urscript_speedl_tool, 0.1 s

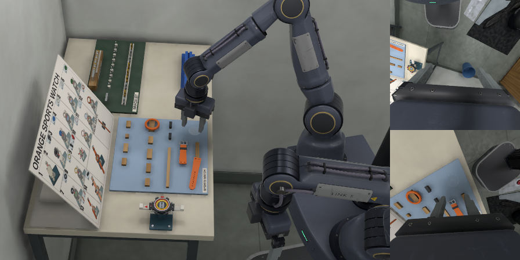R 72 1310 1168, 0 100 0, 92 0 -39, 45. L 211 1062 641, 0 100 0, 25 0 -97, 110. Base. Camera 1384, 5 75 66, 100 -6 0

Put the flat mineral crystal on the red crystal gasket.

speedl(in_tool([0.093, -0.010, 0.084, -0.01, -0.02, 0.04]), a=5) # right
rq_move(150) # right
speedl(in_tool([0.000, 0.000, 0.000, 0.00, 0.00, 0.00]), a=5) # left
rq_move(0) # left
set_base([0.000, 0.000, 0.00])
